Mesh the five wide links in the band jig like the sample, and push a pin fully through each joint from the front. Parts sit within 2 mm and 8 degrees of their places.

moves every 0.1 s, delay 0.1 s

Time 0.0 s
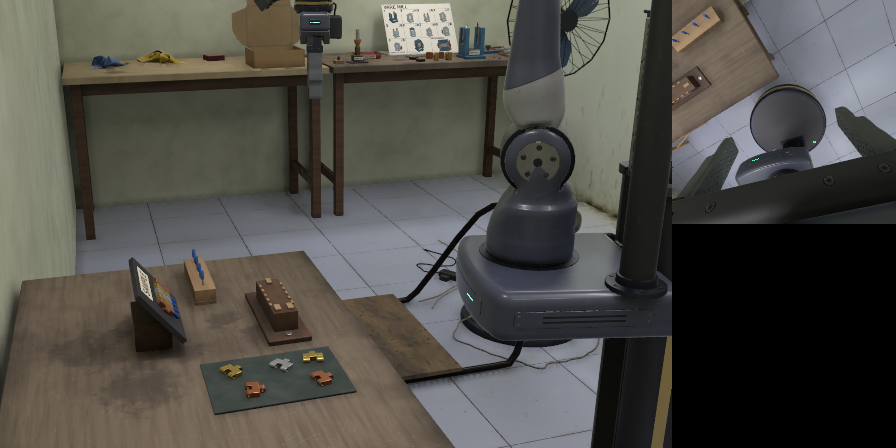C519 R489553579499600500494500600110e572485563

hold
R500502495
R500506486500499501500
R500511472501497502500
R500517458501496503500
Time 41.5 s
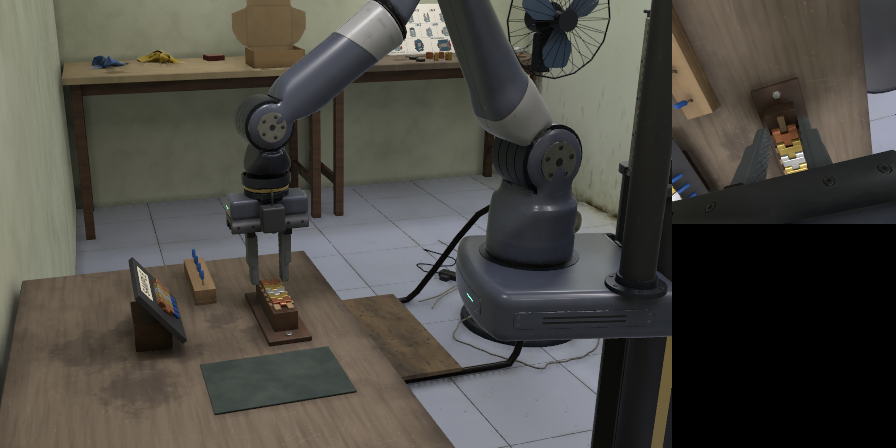C519 R473610516500600498594501533034e534499542

R490485501485473503500
R488488500480464508492
R486490500479461514500
R485491501482463519492
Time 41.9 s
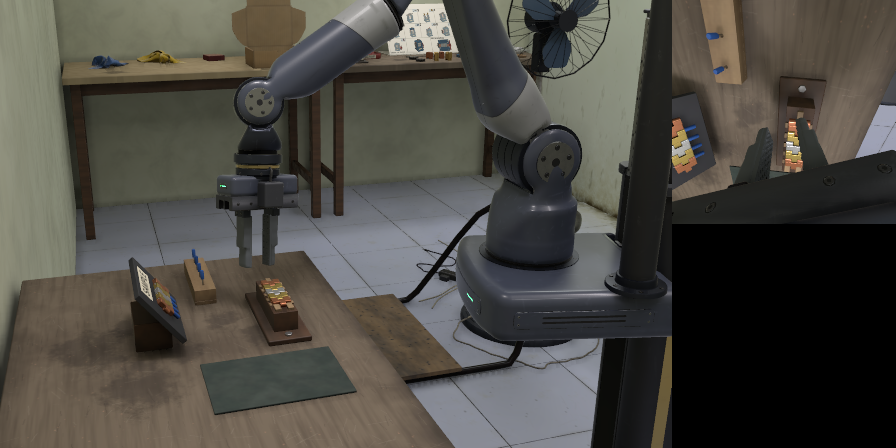C519 R468605516495596472568524570026e535497550

R484493502486466523492
R485494502490469526495
R485495503494472529500
R484495504498474531500
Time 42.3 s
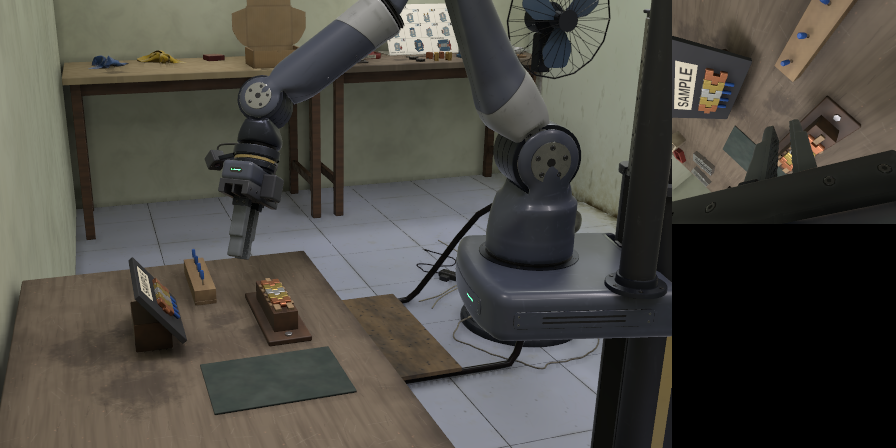C519 R461602517479585452515552584016e535496555

R484496504503477531500
R484498505508480531500
R484499505511482531500
R485501506515484527500
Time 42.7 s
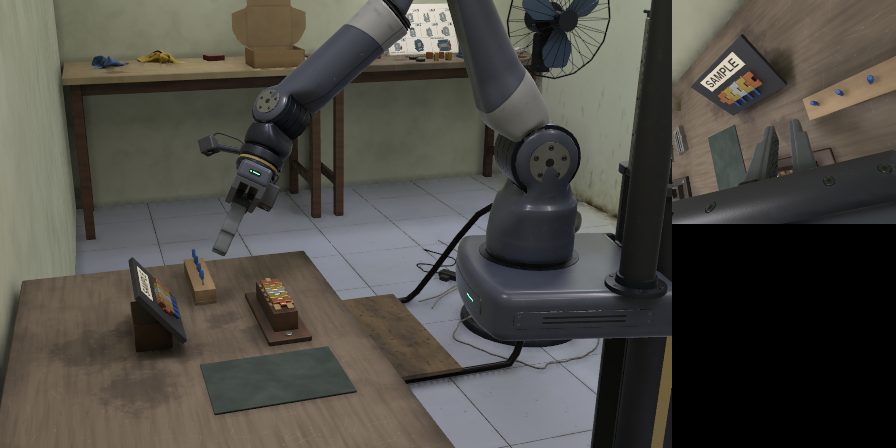C519 R453601519457575450467539586016e536496556

R486503507518487524500
R487504506518489521500
R490508506514492515500
R493511505509495508500
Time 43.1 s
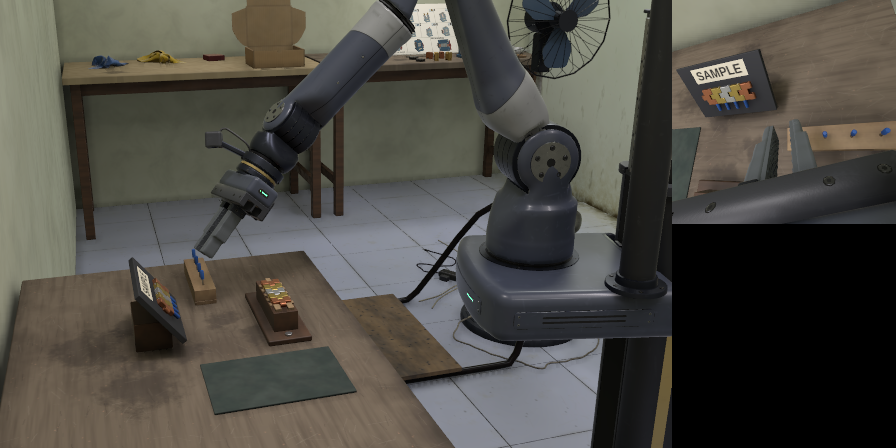C519 R448604521442571460446505584016e534497554

R497509503
R499503501
R500500500
hold
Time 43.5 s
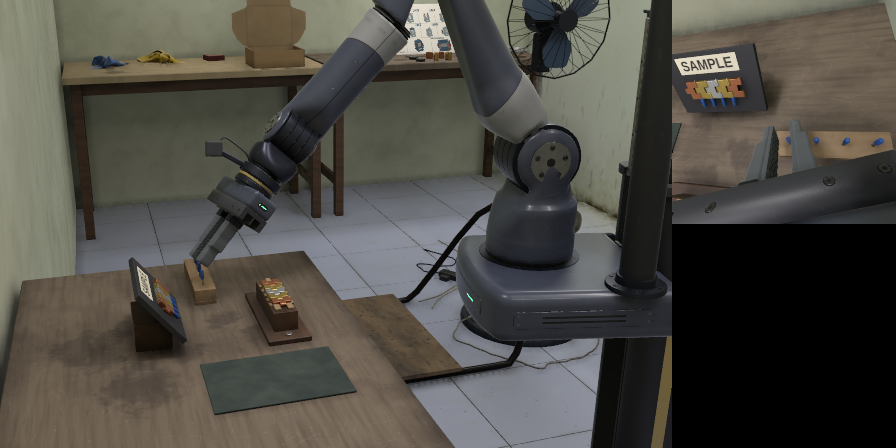C519 R446606522441571461445500583016e532498554

R501500500
hold
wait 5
R501503501
R500507501
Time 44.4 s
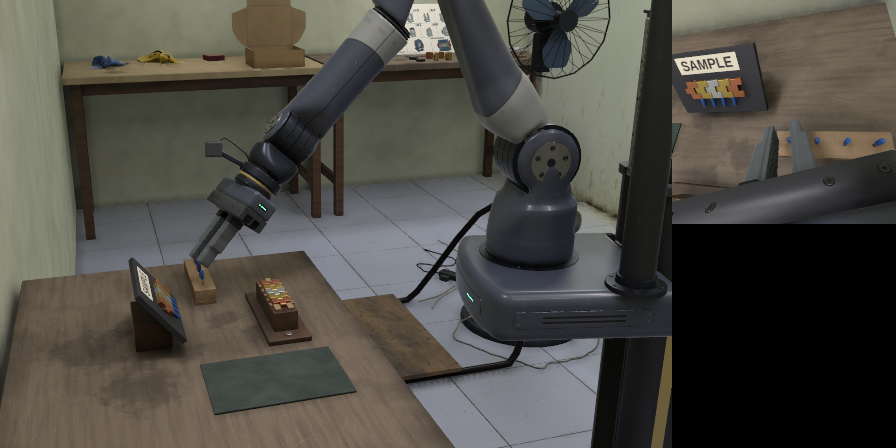C519 R447607522441571461445500583016e531498553

R500508501
R500507501500500501500
hold
R501501500
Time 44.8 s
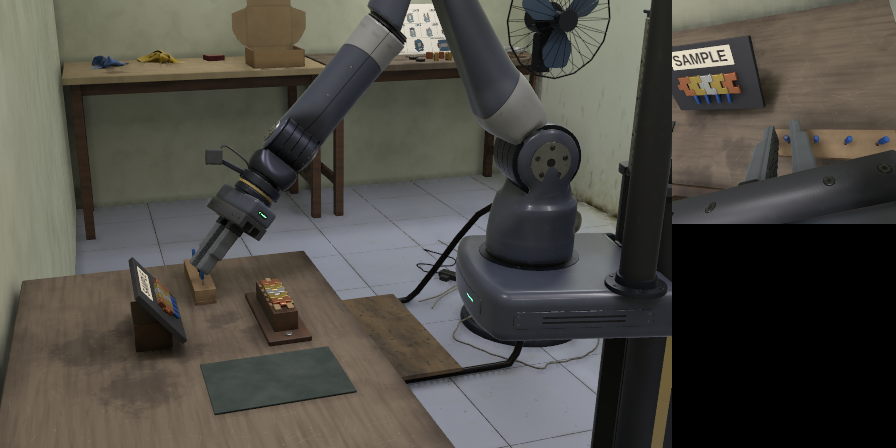C519 R446610522441571461445500583016e529500553

hold
R501500501500500500493
hold
hold
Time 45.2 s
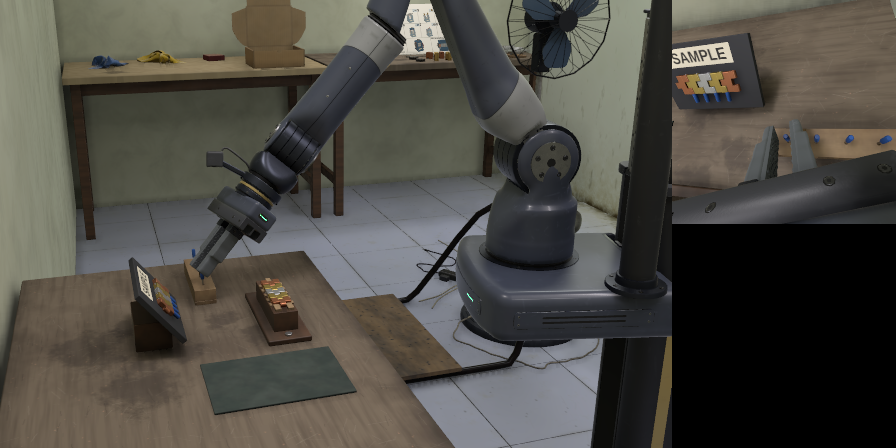C519 R446610522441571461445500583009e529500553

R500499500500500500497
hold
hold
hold
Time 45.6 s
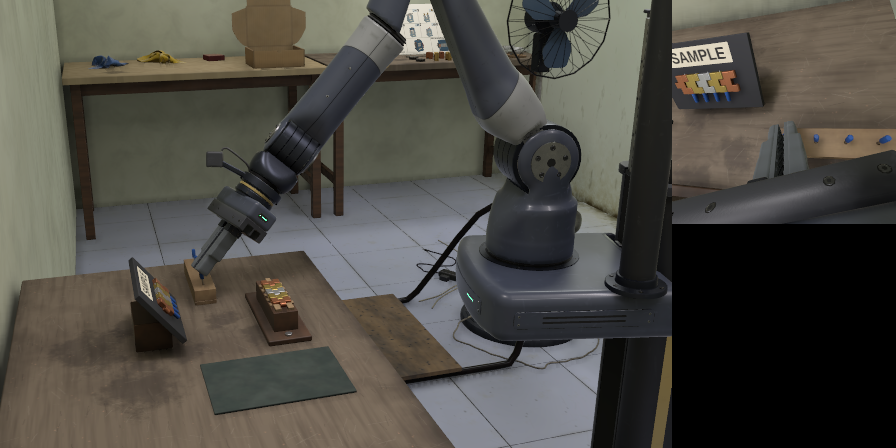C519 R446610522441571461445500583004e529500553

R500499500500500500497
hold
hold
R500495501
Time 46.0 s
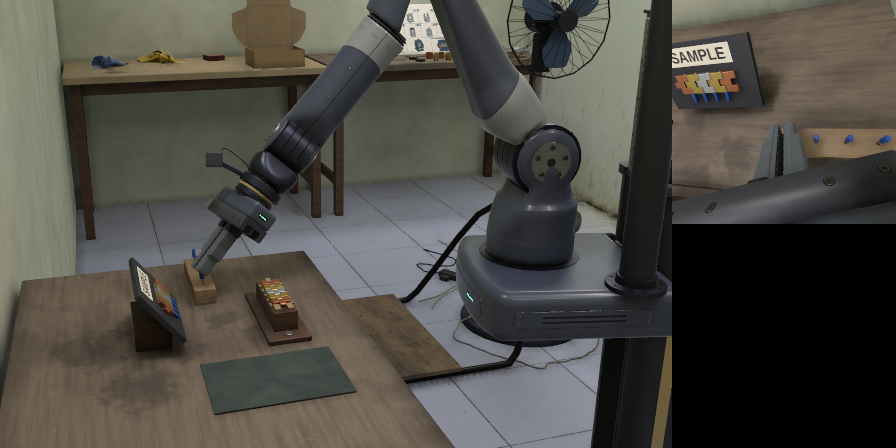C519 R446610522441571461445500583004e529500553

R500491501
R501488501
R501486500500499500500
R503487499504492499500
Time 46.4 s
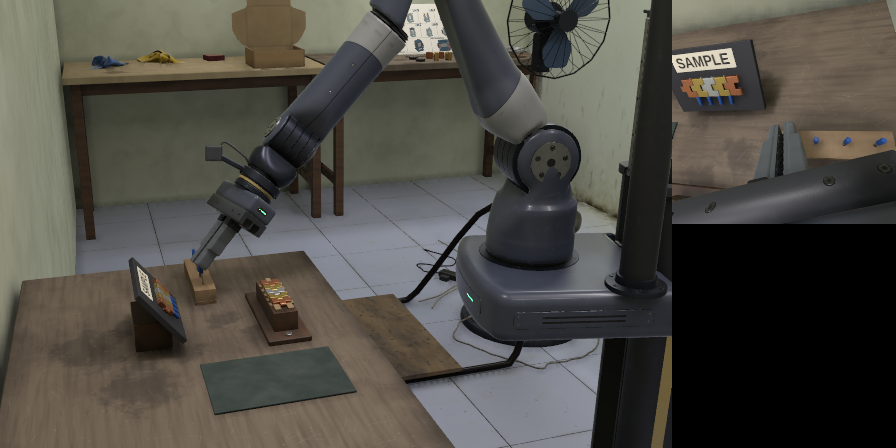C519 R446607522441571461445500583004e532498554

R506490498509484498500
R511493497514478497500
R517496497518474496500
R521497498522470496500
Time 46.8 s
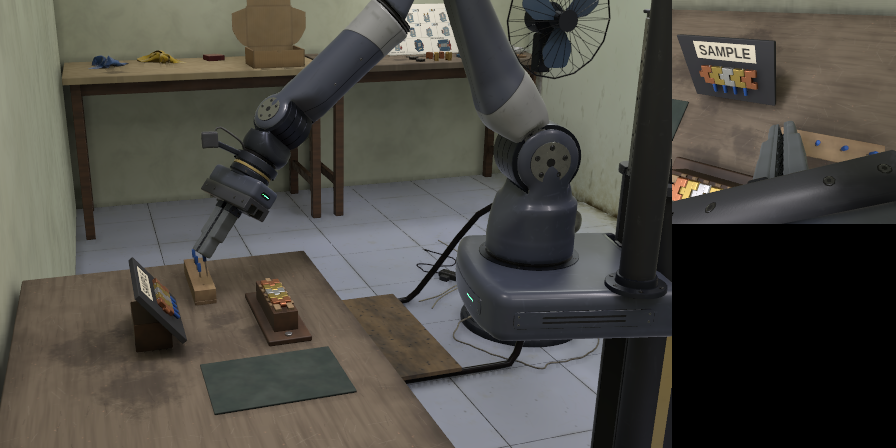C519 R450603521454579460425490566004e535496554

R524498498526466497500
R528499498528463498500
R530501497530462500500
R529501497530462503500
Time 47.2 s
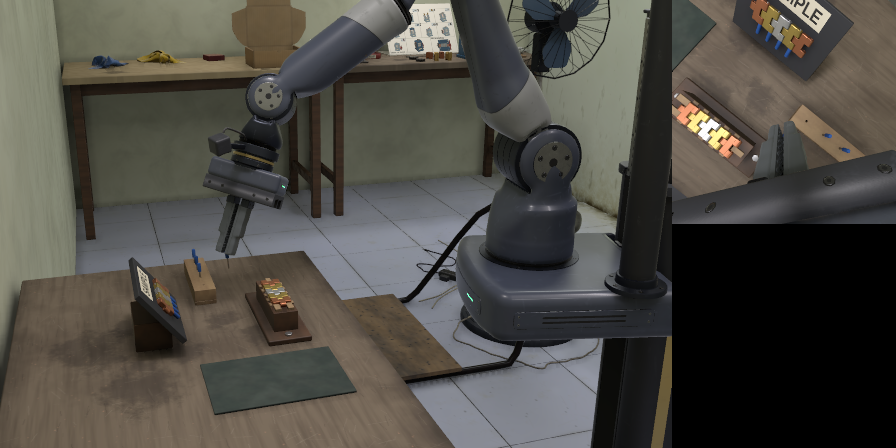C519 R461602519475594476404478514004e540494550

R528502497530462506500
R528502497528462508500
R527502496526461510500
R526503495524461512500
